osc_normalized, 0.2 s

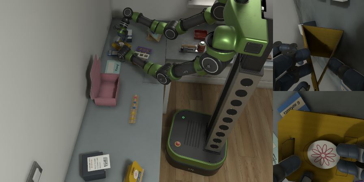R 734 -239 78, 9 14 -99, -23 -96 -16, 43, tips 0 -31 130, 12 30 131, -12 30 131. L 695 -200 64, 23 -91 -35, 22 40 -89, 21, tips 0 21 145, 12 -20 146, -12 -15 146. Base. Camera 193 1130 1300, 19 -61 -77, -96 -29 -1

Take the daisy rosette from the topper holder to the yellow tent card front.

[0.002, 0.013, -0.021, 0.000, 0.000, 0.000, 0.47, 0.000, 0.023, -0.010, 0.000, -0.017, -0.004, 0.000, -0.021, -0.007, 0.000, 0.000, 0.000, 0.000, 0.000, 0.000, 0.90, 0.000, 0.000, 0.000, 0.000, 0.000, 0.000, 0.000, 0.000, 0.000, 0.000, 0.000, 0.000]
